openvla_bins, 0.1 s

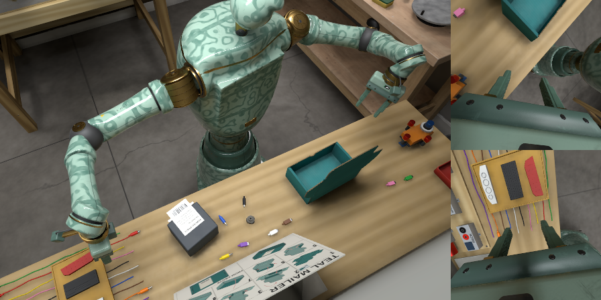R -343 280 887, -13 60 79, -45 -74 49, 60. L 504 -148 1110, -30 64 71, -81 -56 16, 60. Base. Camera 1027, -2 -54 -84

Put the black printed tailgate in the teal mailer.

128 128 128 128 128 128 139 128 128 128 128 128 128 139 127 120 131
